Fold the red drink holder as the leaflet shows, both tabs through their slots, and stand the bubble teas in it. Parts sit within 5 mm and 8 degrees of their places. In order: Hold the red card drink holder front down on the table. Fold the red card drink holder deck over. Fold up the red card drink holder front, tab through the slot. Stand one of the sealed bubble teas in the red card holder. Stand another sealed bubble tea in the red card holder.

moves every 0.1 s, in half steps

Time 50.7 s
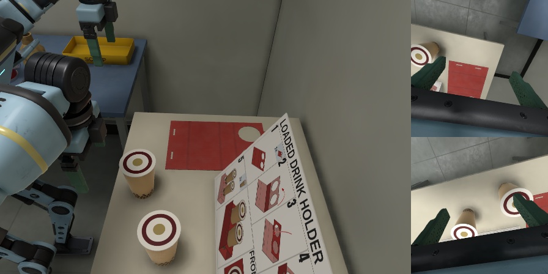C546 R444621346500600501503499600110e419580274 L439600419500600500503500600110e416563491

hold
B505501497
B517505490
B533509482
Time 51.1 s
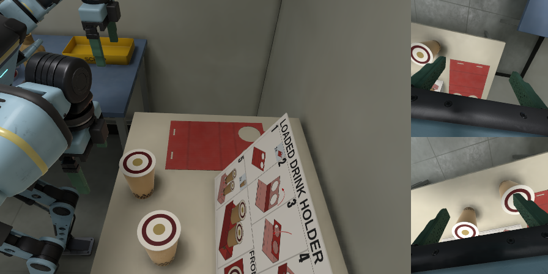C546 R447620344501600501505499600110e420580274 L443599418501600500505500600110e420563491

B544512476
B548514474
B543512477
B531509483
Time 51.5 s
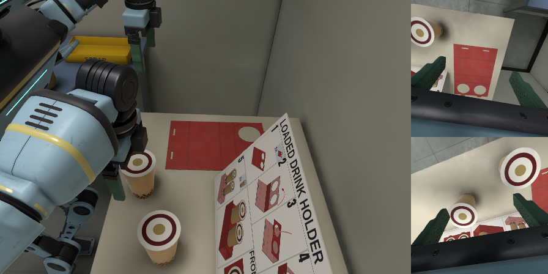C546 R466621341500600501512499599110e431580273 L467600415500600500513500599110e447563489

B515504492
hold
hold
hold
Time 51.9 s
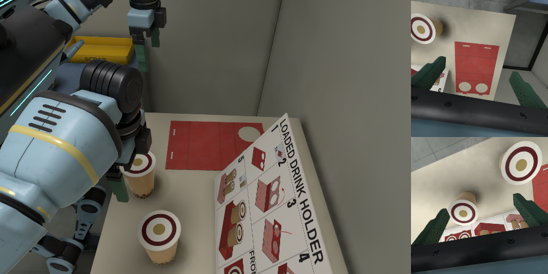C546 R466621341500600501513499599110e434580272 L467600415500600500513500599110e452563489

hold
hold
hold
hold
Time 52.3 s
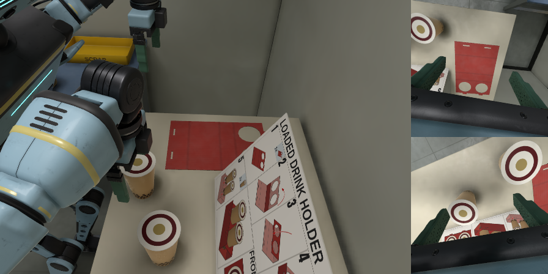C546 R466621341500600501513499599110e433580272 L468600415500600500513500599110e452563489

hold
hold
R504504516500508500460 L516508500502510500460
R506508534502520498460 L535516500503520497460
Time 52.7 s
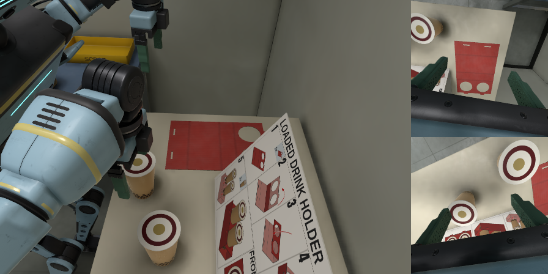C546 R467621343500600501517499598096e434580273 L470601415501600501518499598097e453564488

R512514551502528498460 L553526500503528495460
R514516560502534498460 L563530498505532495460
R513516565503536497460 L567532499505536495460
R513516565503536495460e527490547 L566532499505538493460e515518486
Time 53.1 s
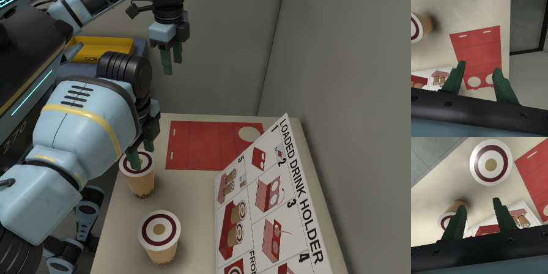C546 R469625356503600502542497591038e441580282 L484607415504600503542495591039e457569485

R513516565503536495460e526488552 L566532499505538493460
R513514565503538495469 L567532499505536493468
R512516563503538497500 L569532499505536493500
R515518564503536497500 L569532497505538495500
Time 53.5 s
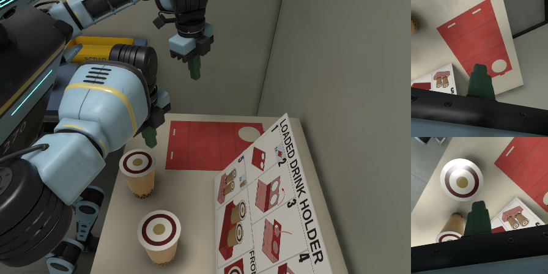C546 R472628370506600503565494575000e446578293 L498614414510599505565490575000e461573482

R513518565503536497500 L567532497505538495500
R513516565503536495500 L567530497505536493500e512514481
R512516563503536495500 L565530498505536493500
R512516563503538495500e514496560 L565532498506538492500
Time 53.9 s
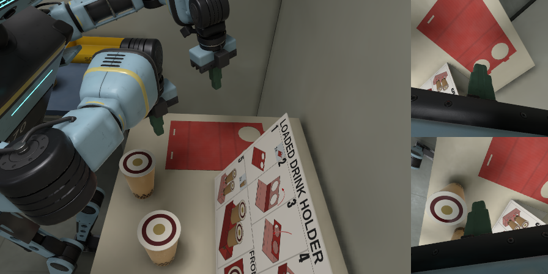C546 R475632384509600503583491554000e451578307 L513621414515599505583484554000e464577477

R514516560503538497500e510492561 L563532498505538493500
R513516559503536497500e509500559 L561532496505536493500
R510520555503536495500e509508555 L557534497505536493500
R509522549503536495500e506506552 L552534496505538493500
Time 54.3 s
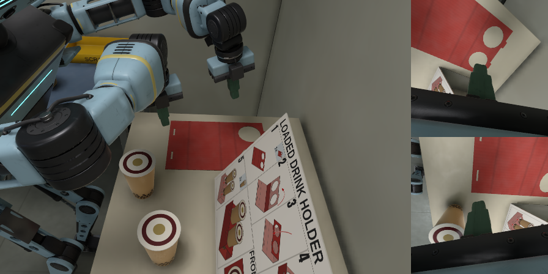C546 R477636397511599502595489529000e453578320 L526629413521598504594479528000e467582473

R510522545503536497500e503504549 L549536499505538493500
R510522543503536495500 L547538498505534493500
R510530543503532493500 L551554497503524495500
R510540545502526491500 L552570496502514498500
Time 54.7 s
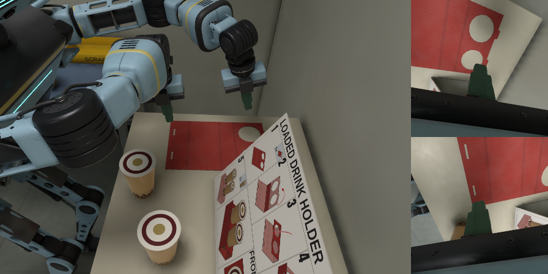C546 R479642406515599500599485504000e453579330 L537639413525597502597475506000e469588469

R512564544501514487500 L547588500
R511586541500504484500 L537600500e507546476
R508598525501500479500 L525604501
R504598509501498479500 L516600498
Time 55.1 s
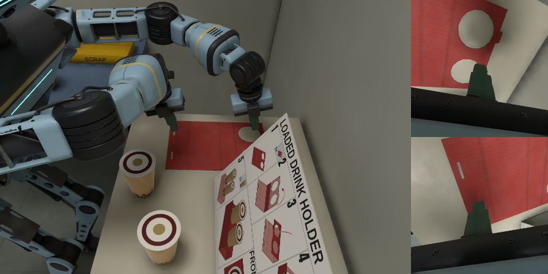C546 R482661413527596499596472499000e453587340 L544661413525597502597475505000e471598463

R502580500500498484500e507556503 L510586498
R502556500501498487500e506550499 L508560500
R500530498 L504532501
R500510500
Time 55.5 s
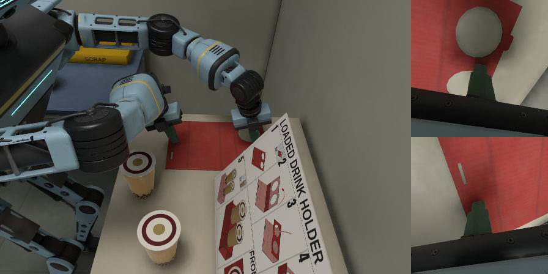C546 R482671413534594500594466500000e454596340 L545672413526597501597474505000e471606460

hold
R500500500
hold
R502506502
R505512503
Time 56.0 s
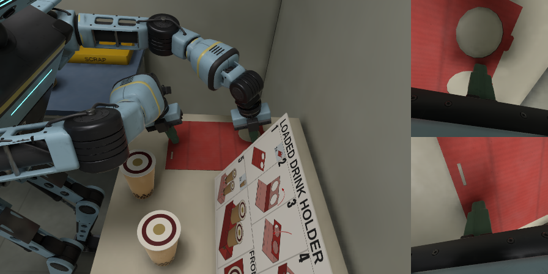C546 R482672413534594500594466500000e454596341 L545671413526597501597474505000e471606460

R503516505
R503516505
R503512503
R500510502
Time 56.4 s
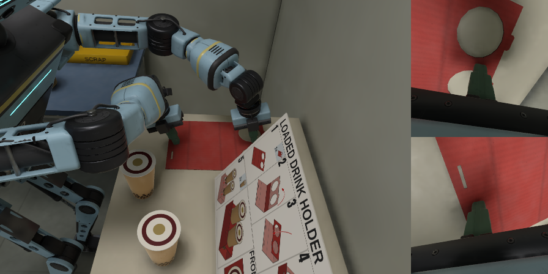C546 R483674414534594500594466500000e454598342 L545671413526597501596474505000e471606460

R490508502
R476508501
R461510501
R453514500
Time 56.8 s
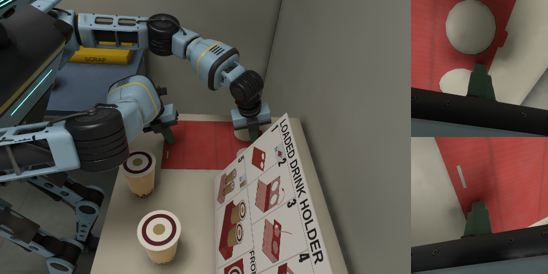C546 R478674414536593500593464500000e454597342 L545671413526597501597474505000e471606460

R449518501
R449520499
R455520500
R461520501
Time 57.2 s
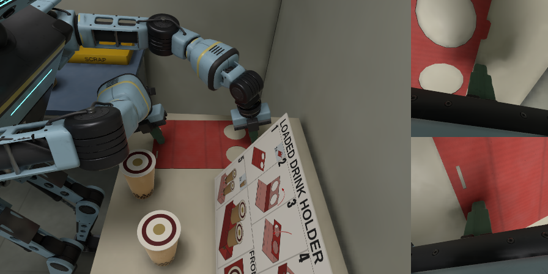C546 R470674414536593500593464499000e454596342 L545671413526597501597474505000e471606460

R477520499
R489518498
hold
hold
R494518499
R494520499
hold
hold
R494522499
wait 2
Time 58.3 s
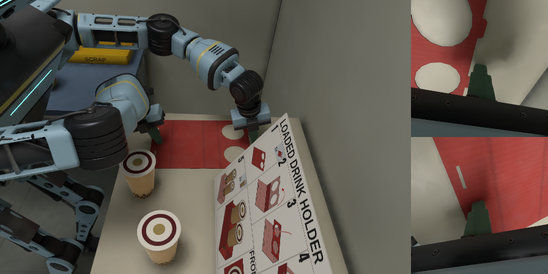C546 R469674414536593500593464499000e454596342 L545671413526597501596474505000e471606460

L502504502
L503508503
L503510505
L504510507
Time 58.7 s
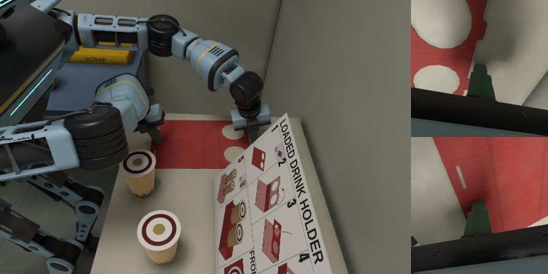C546 R469674414536593500593464499000e454596342 L545673413526597501597474505000e471606460

L504510507500498500500
L503512505
L503512505
L501512504
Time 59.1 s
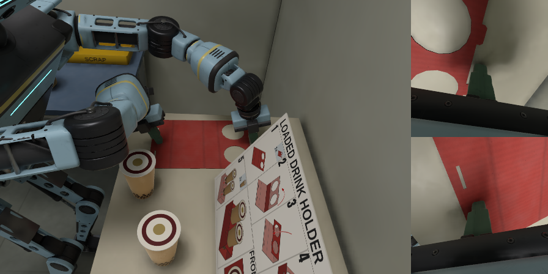C546 R469674414536593500593464499000e454596342 L546675415526597502596474506000e471608460

L500510502
L502510500
L502512500
L502502500
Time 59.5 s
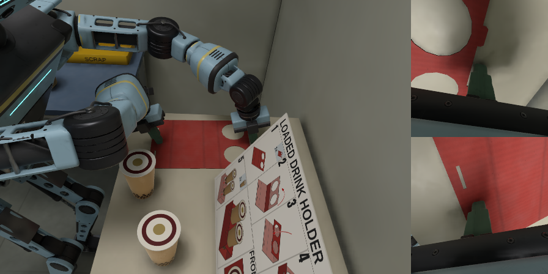C546 R469674414536593500593464499000e454596342 L545676415526597502596474506000e471608460

hold
hold
hold
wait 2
L496502501
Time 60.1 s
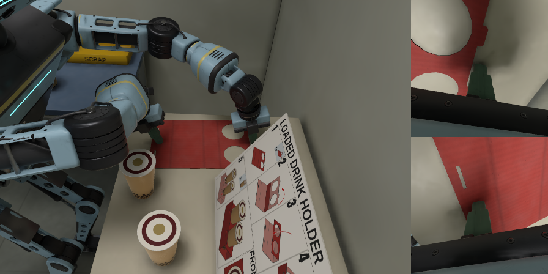C546 R469674414536593500593464499000e454596342 L545676415526597502596474506000e471608460

L492504500
L492504500
L494502499
L496500501
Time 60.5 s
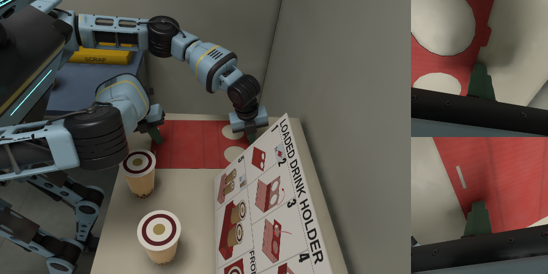C546 R469674414536593500593464499000e454596342 L544676415526596502596474506000e471608462

L496494501502498502500
L496488501513496501500
L496484501525494502500
L496480501530492504500
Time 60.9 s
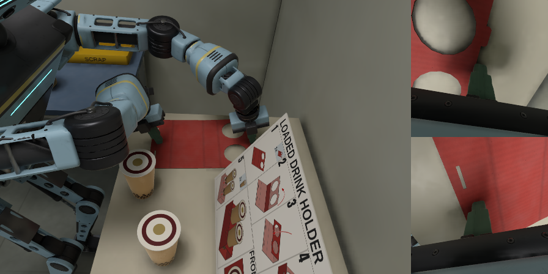C546 R469674414536593500593464499000e454596342 L544673415526596514596473505000e472606458

L496470499530492504500
L491450498518504498500
L487432497504518489500
L477422499486520485500e491446588
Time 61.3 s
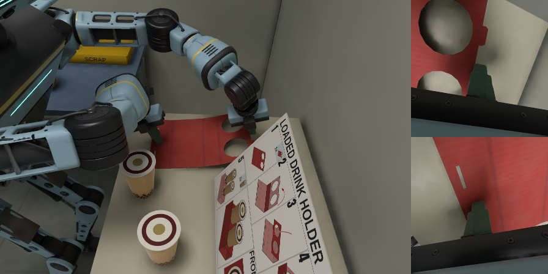C546 R469674414536593500593464499000e454596342 L542661414532592521595468497000e472600456

L467420501476514483500e482446602
L457422502471510482500e474458604
L453430502474508483500e470474595
L466458502483506489500
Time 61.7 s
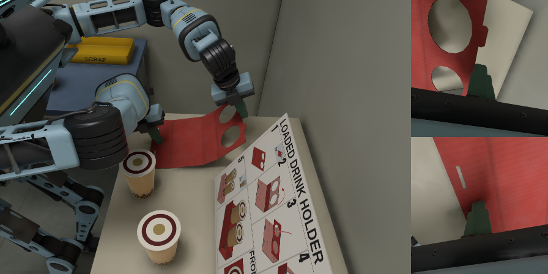C546 R469674414536593500593464499000e454596342 L533645414546589500589454498000e467591478

L488486503
L500502502
hold
hold
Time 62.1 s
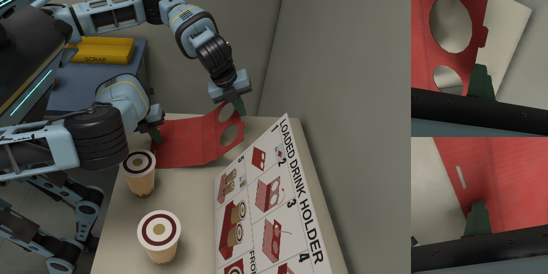C546 R469674414536593500593464499000e454596342 L532644414546589499589454497000e466591481

L486500501499498496500
L470496503500496490500
L464496502501494487500
L464496502502494489500
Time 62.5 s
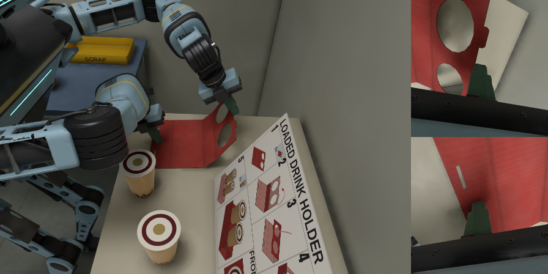C546 R469674414536593500593464499000e454596342 L526643414553585500585447500000e464590484

L459494501501498494500
L453494502
L445502502500500500500
L437510502501500504500e493496514
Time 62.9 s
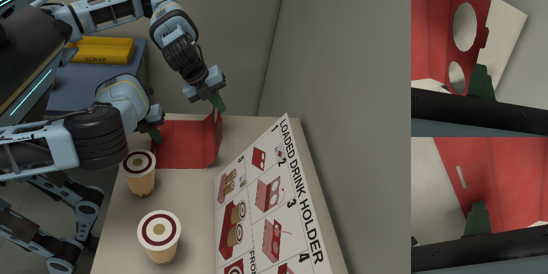C546 R469674414536593500593464499000e454596342 L515641414555583500583445501000e462589488

L424520501499500515500e495496513
L426522500499500523500e496498509
Re500510502 L467516501500500529500e502500498
L513506501501500531500e507498484
